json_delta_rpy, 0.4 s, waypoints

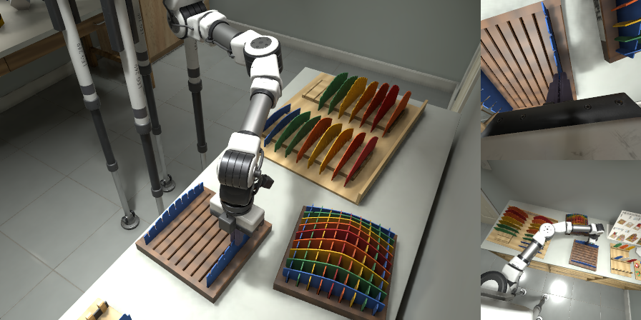R 705 -468 906, 0 -1 -100, 100 -7 0, 1. Base. Camera 965 -888 1631, -37 62 -69, 86 52 1

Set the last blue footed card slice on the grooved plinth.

{"arm": {"position": {"x": 0.5, "y": -1.2, "z": -8.6}, "rotation": {"roll": 0.4, "pitch": -0.1, "yaw": -0.5}, "grip": 0.00}, "base": {"forward": 0.0, "left": -0.2, "turn_left": 0.0}}
